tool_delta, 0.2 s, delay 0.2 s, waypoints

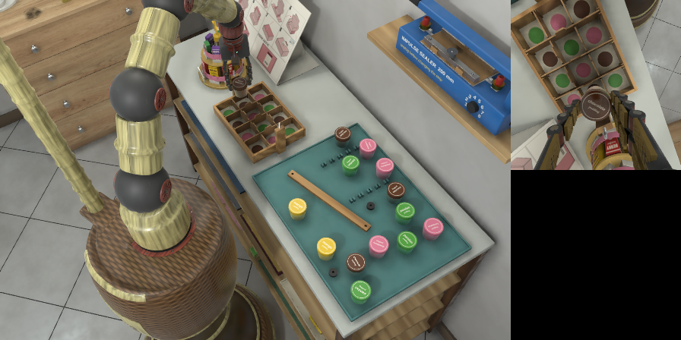R -155 1228 1230, 0 100 0, -99 0 -13, 52. Base. Camera 2199, -7 82 57, 100 8 0

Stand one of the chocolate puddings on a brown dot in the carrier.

R490498513501500497497 B500500500
